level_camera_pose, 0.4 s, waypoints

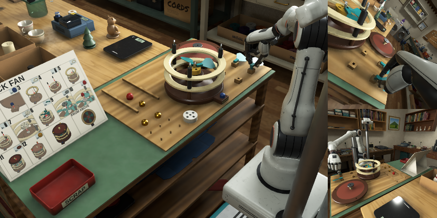R 387 826 1369, 2 99 10, -72 -5 69, 0, tips 19 51 176, 22 82 178, 9 62 96, -14 59 85, -31 57 77. Base. Camera 883, -2 62 78, 100 3 0
R597706592502599510428495569000t500500500i500500500m500500500r500500500l500500500 B500500500

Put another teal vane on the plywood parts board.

R597708592502599510428495569001t501504499i500497499
